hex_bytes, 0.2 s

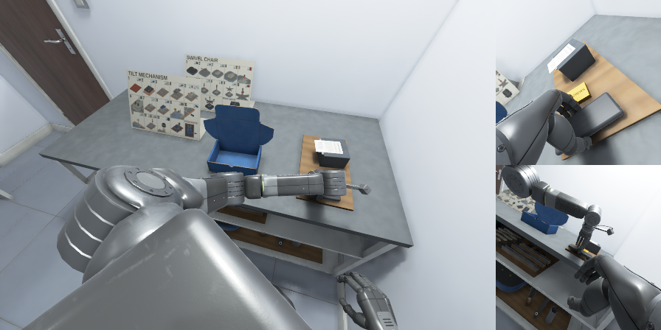R 256 612 59, -20 87 45, 9 -44 89, 36, tips 15 21 124, 21 73 125, 4 73 126, -12 73 122, -27 75 109. L 279 639 400, 0 100 0, -23 0 -97, 50, tips 15 -12 124, 21 -77 126, 4 -77 125, -13 -78 122, -27 -72 109. Base. Head 45 50. Camera 1434, -1 77 64, 100 1 0

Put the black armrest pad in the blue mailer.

8008008008008008009E98008008008008008008008008008008008008008008007FE8046747F2803800A1E800800800800800800800800800800800800800800800800800800800800
